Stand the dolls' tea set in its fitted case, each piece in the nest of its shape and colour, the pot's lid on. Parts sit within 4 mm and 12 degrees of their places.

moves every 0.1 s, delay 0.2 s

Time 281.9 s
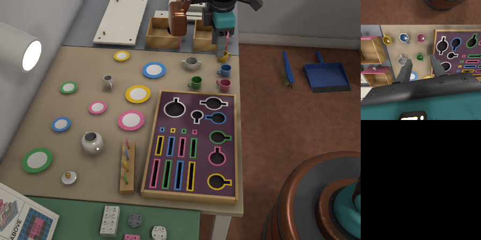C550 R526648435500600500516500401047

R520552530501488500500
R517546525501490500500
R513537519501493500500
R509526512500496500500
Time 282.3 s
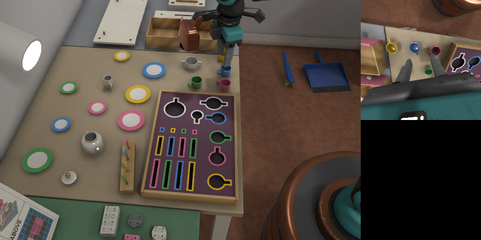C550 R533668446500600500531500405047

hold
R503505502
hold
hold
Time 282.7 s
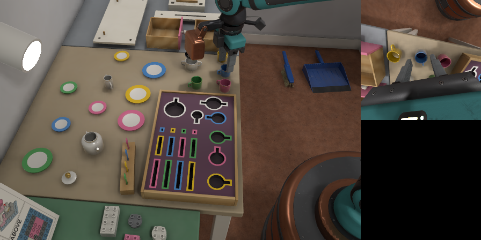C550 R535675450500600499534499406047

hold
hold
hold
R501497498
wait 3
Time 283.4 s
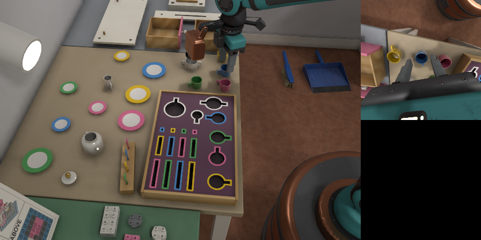C550 R535675450500600499534499406047

R500500499
R500504499501500500500
R500509499
R501511499
R501511499
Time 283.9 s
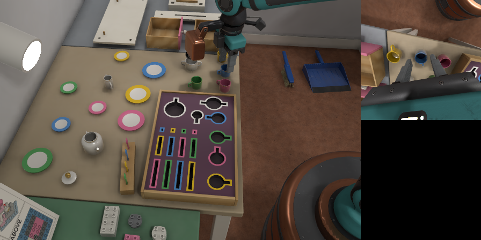C550 R535675449500600500534500406047

R501508499
hold
hold
R501500499
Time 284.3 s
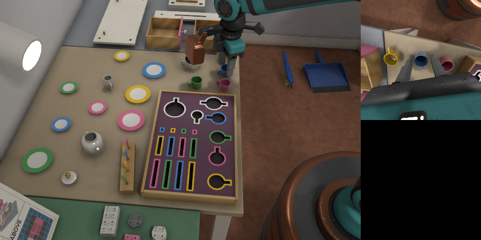C550 R535679449500600500534500406047

R501499499500500500480
hold
hold
hold
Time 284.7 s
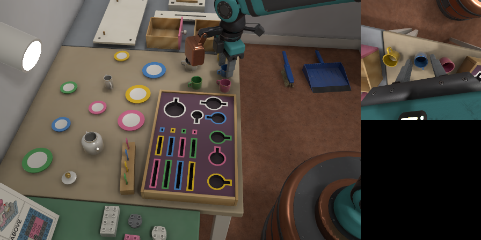C550 R535679449500600500534500406036

hold
R500499499500500500493
R500493498500500500504
R500484495500501500500
R498474485500504500500
R495469470500508500500
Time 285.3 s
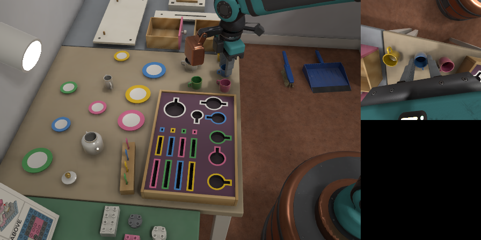C550 R535678449500600500534500406032

R493469455500511500500
R491472445500513500500
R490477439500514500500
R489482437500515501500
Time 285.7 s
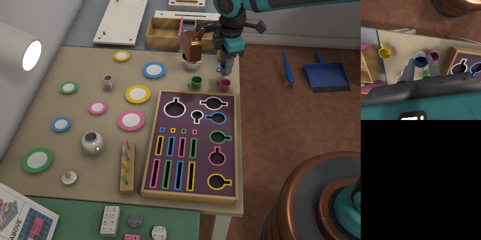C550 R533668437500600500524500403032

R489487435500515501500
R489491434499515501500
R489496435499515500500
R489503438499514500500
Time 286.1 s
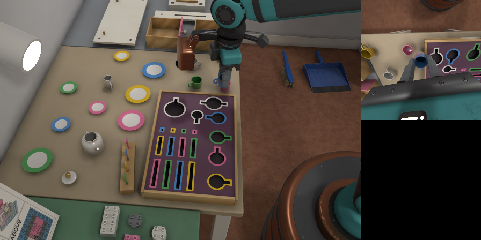C550 R529664417500600501507501400032

R491511448499512500500
R494517463499508500500
R497517478499505501500
R499512490
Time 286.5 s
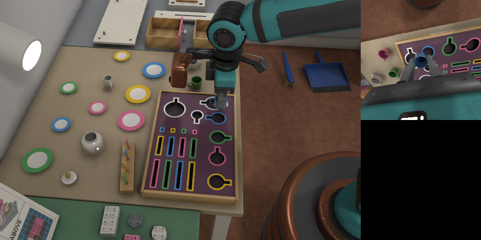C550 R526666400500600501494501400032

hold
hold
hold
hold
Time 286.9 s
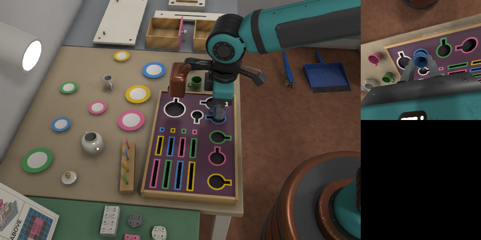C550 R526669397500600500491500400032

hold
hold
R501500500
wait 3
R500501500
R500504499
R500506499
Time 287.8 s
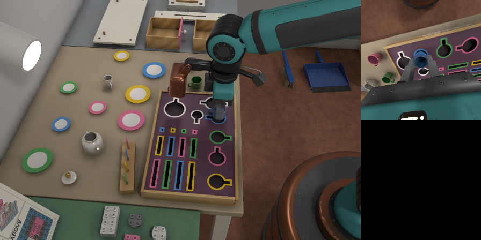C550 R526670397500600500491500400032

R501508499
R501509500
R501511500
R501508500
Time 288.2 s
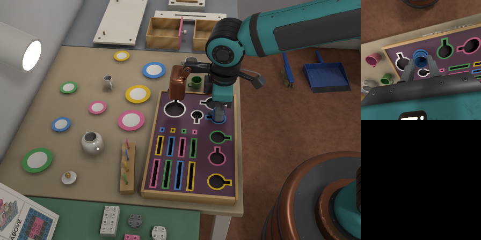C550 R526672397500600500492500400032

hold
hold
hold
R500499499500500500512
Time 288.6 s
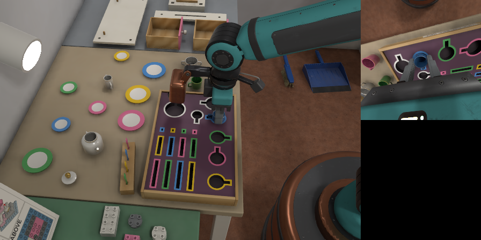C550 R526675397500600500491500400032

hold
hold
R501499500
R501497501
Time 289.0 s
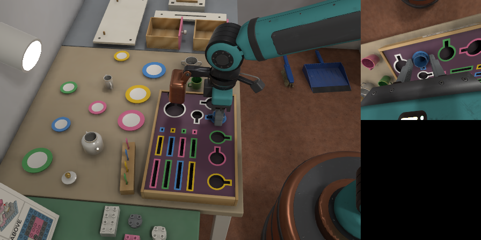C550 R526675397500600500492500400044

R502489504500501500500
R503480510500504500500
R507477526501510500500
R511479543501517500503
R514486557500522500500
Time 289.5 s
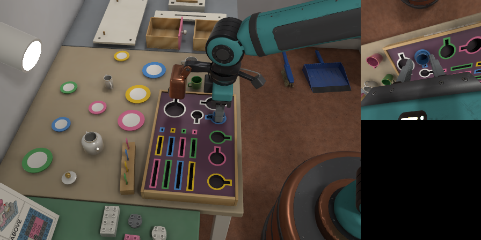C550 R526671399500600500489500401044

R515493564500525500500
R515503564500525500500
R515510561501524499500
R512518547501520499500
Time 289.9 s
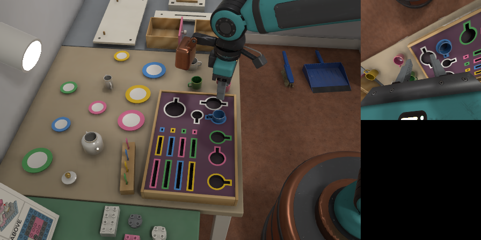C550 R530667419500600499463499407047

R509521532501514500500
R505517517501508500500
hold
hold
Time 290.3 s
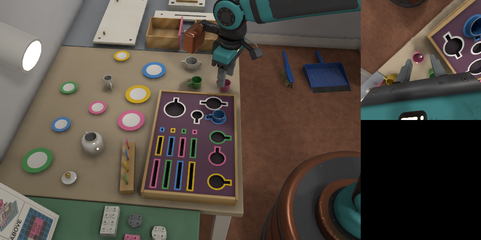C550 R533673431500600499447499415047

hold
hold
R501505500500501500500
R501510500
R501512499
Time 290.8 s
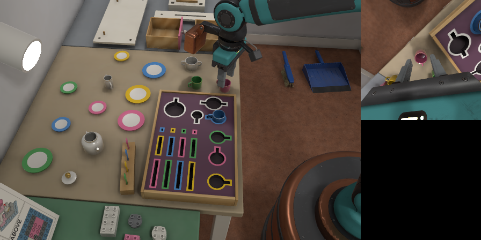C550 R533674433500600500445500416047

R500511499
R500507499
R501504499500500500480
hold
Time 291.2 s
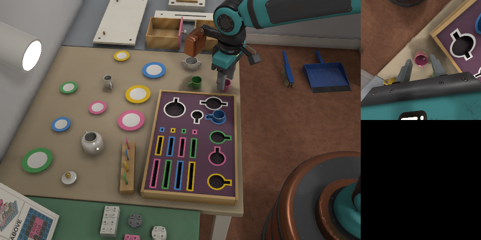C550 R533678433500600500445500417047

R501500499
hold
R501498499500501500493
R500488497500502500504
R500476493500504500500
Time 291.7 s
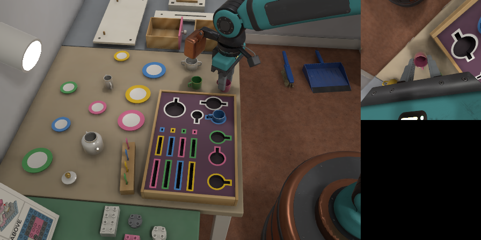C550 R533679433500600500444500417032

R497466479501511500500
R495463463500519500500
R492468448500525500500
R491475438500529500500
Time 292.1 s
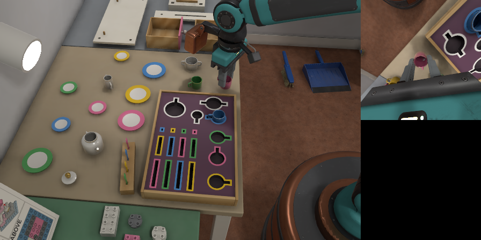C550 R533672429500600500438500421032

R490483433500530500500
R490488430500530501500
R489493429499530501500
R489496429499530501500
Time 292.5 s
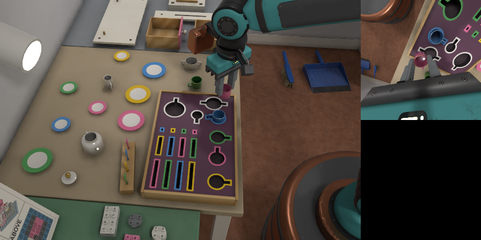C550 R530664410501600501417501444032

R489500429499530500500
R490503429499531500500
R490507431499530500500
R491510436499528500500
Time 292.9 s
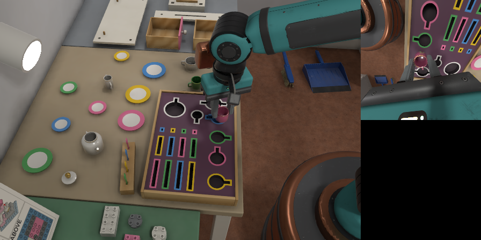C550 R526664384500600501402500479032

R493513449499522500500
R495515463499514500500
R497512479
R499508490499503500500
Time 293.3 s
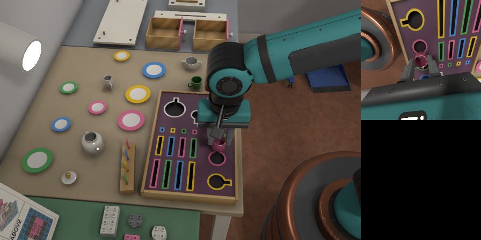C550 R523667367500600501400500506032

hold
hold
hold
R501499500
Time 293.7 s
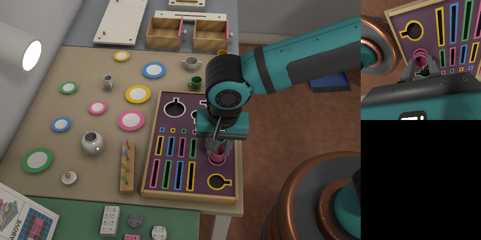C550 R523670364500600500400500509032

R501500500
R501503500500500501500
R501505500
R501507500
R501508500
R501510500
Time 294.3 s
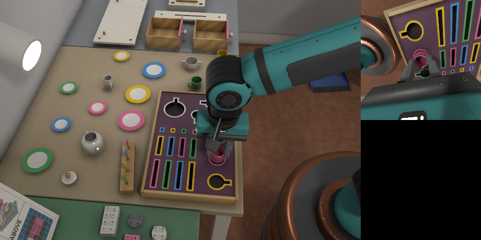C550 R523671364500600500400500509032

R501509500
R501506500
hold
hold
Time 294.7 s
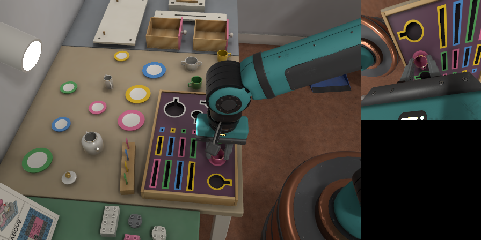C550 R523674364500600500400500509032

hold
R500499500500500500512
hold
hold
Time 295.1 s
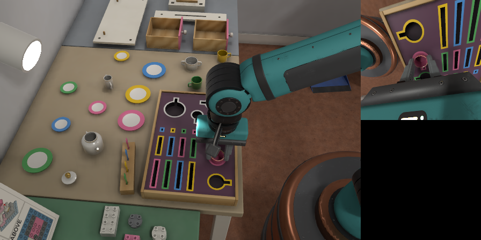C550 R523675364500600500400500509032

R501499500
R501497500
R501488503500501500500
R500479509500503500500
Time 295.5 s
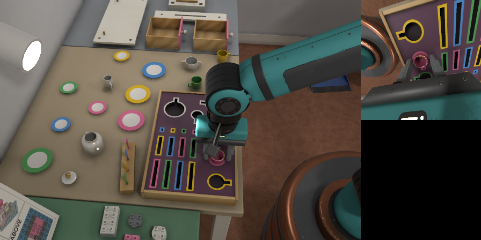C550 R523675364500600500400500509044

R497475526500510500500
R494478543500518500500
R492485558500524500500
R491492565500527500500
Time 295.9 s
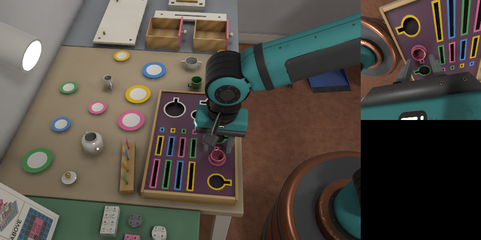C550 R522668371500600500402500518044

R491496569501528500500
R491500570501529500503
R491502571501529500500
R491505571501529500500
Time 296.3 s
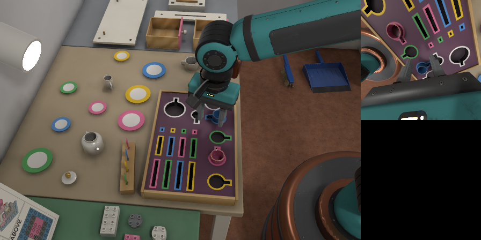C550 R519666389500600499410500543045

R491506571501529500500
R491508570501529500500
R491510568501529500500
R492512564501527500500
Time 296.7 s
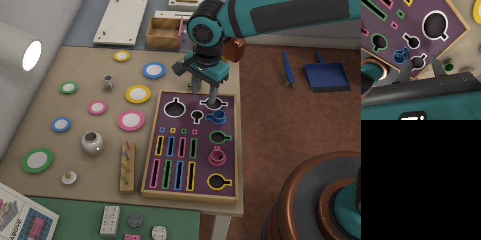C550 R515668412500600499428500569047

R493514553501521500500
R495514540501515500500
R497510524
hold
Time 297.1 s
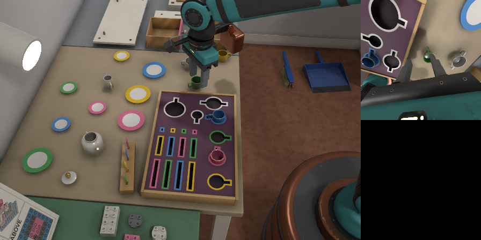C550 R513672431500600500450500587047

hold
hold
hold
R501505499500501500500
R501509498
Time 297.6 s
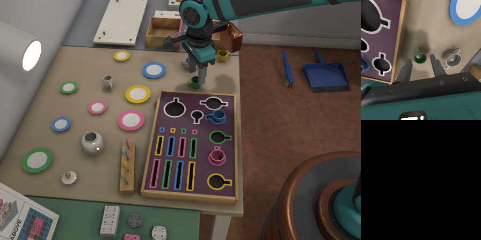C550 R512674436500600500454500589047

R501512498
R501511499
R501507499
R501504499500500500480
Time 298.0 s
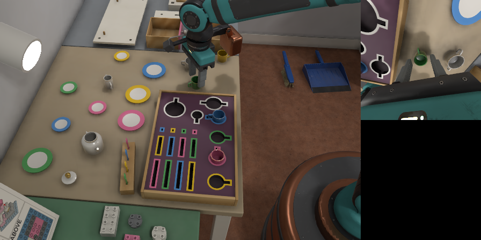C550 R512677436500600500455500589047

hold
hold
hold
R500497499500499500500
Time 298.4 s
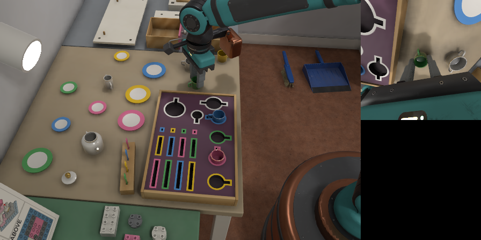C550 R512679436500600500455500589032

R501487497500496500493
R502474494500489500504
R504466485500474500500
R506466475500459500500
R508471465500447500500
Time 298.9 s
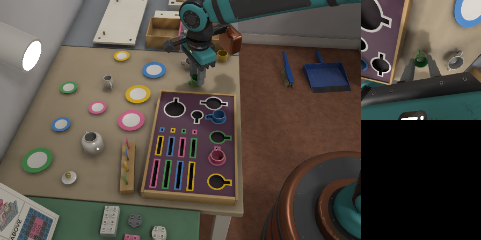C550 R512673434500600500445500584032

R509477460500441500500
R510483456500439500500
R510487453500439500500
R511491452500438500500
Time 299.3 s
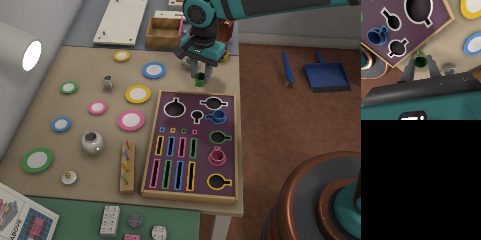C550 R515665422500600500407500536032

R512494451499438500500
R512496451499438500500
R511499451499438500500
R511501451499438500500
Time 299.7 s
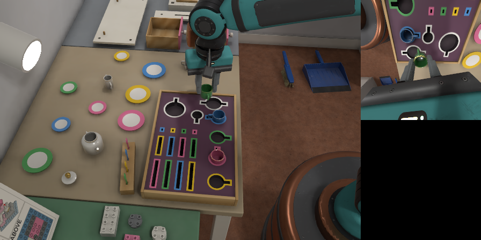C550 R518663409500600501403501476032

R511503452499439500500
R511505454499440500500
R510507457499443500500
R509512464499454500500
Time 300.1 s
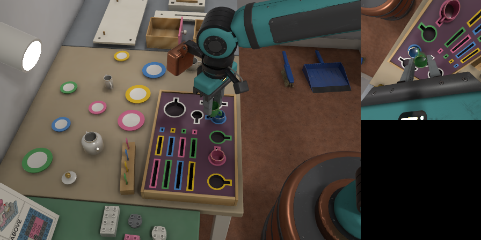C550 R522664391500600501448501415032

R507515472499467501500
R505513482499482501500
hold
R501502496500497500500
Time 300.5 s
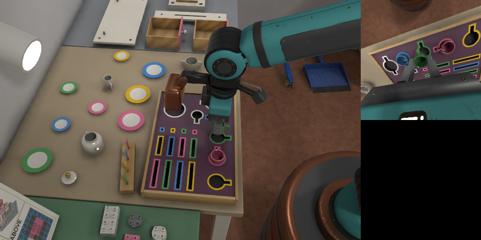C550 R524668382500600501487501401032

hold
hold
hold
R501503500
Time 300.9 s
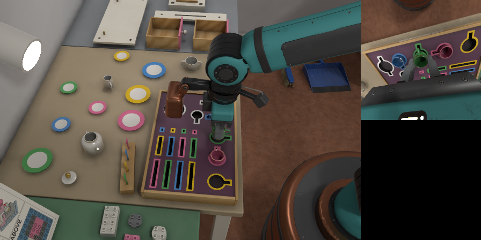C550 R524669380500600500491500400032

R501506500499500500500
R501508500
R501508500
R501509500
R501510500
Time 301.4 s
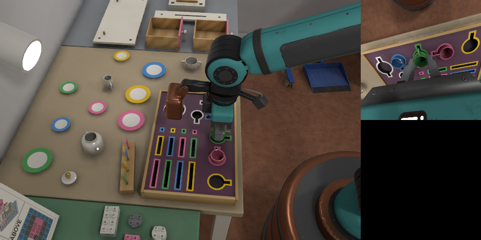C550 R524671380500600500491500400032

R501508500
hold
hold
hold
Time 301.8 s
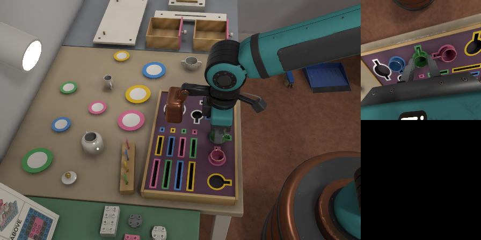C550 R524675381500600500491500400032

R501499500500500500512
hold
hold
hold
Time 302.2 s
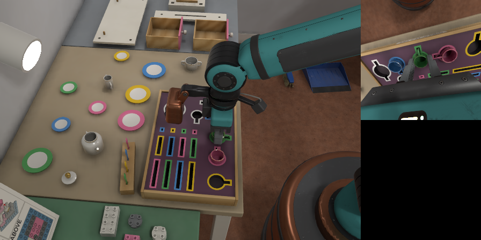C550 R524675381500600500491500400043

R501497500
R501486502500499500500
R501474507500498500500
R503467524500492498500
R506467542500485496500
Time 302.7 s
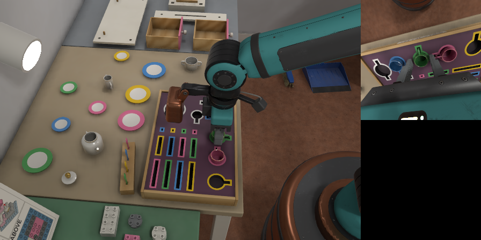C550 R524672381500600500492500400044

R508476559501479495500
R509484568501476494500
R510492573501475494500
R510497575502475493500
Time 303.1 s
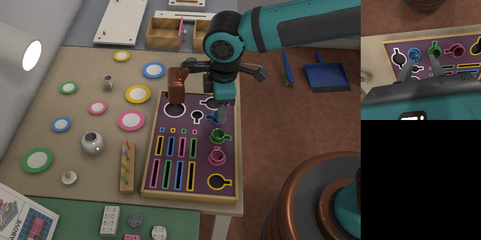C550 R526664394504600500508500400044

R510501575503475493500
R510505575503475493500
R510507575503475494500
R510509575504475494500
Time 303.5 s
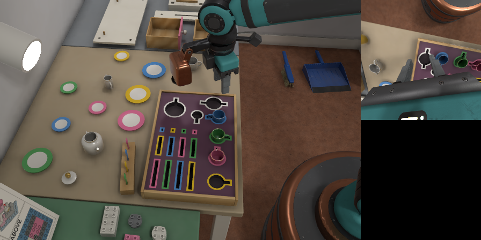C550 R529663421511599504539499408044

R510511575505474495500
R510513574505474495500
R510516572505475495500
R509517568505476495500
